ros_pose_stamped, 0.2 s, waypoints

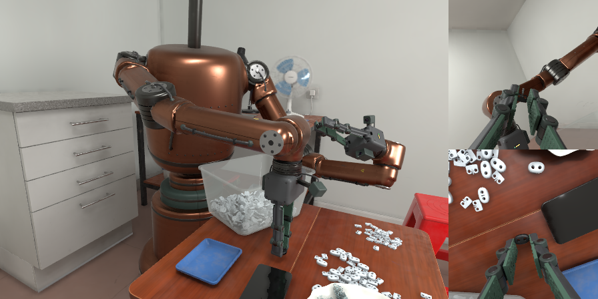R 712 86 641, 0 0 -100, 61 -79 0, 23. L 597 258 899, 3 -93 37, -77 -25 -58, 17. Camera 1235 -217 1022, -93 28 -25, 28 96 2
right_pose: {position: {x: 0.7120, y: 0.0861, z: 0.6410}, orientation: {x: 0.947, y: 0.323, z: 0.000, w: 0.001}}
right_gripper: {position: 0.0232}
left_pose: {position: {x: 0.5972, y: 0.2580, z: 0.8992}, orientation: {x: 0.250, y: -0.504, z: 0.751, w: 0.347}}
left_gripper: {position: 0.0170}

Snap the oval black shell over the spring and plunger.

right_pose: {position: {x: 0.7120, y: 0.0861, z: 0.6442}, orientation: {x: 0.947, y: 0.322, z: -0.001, w: 0.002}}
right_gripper: {position: 0.0164}
left_pose: {position: {x: 0.5976, y: 0.2573, z: 0.8984}, orientation: {x: 0.252, y: -0.501, z: 0.752, w: 0.348}}
left_gripper: {position: 0.0098}
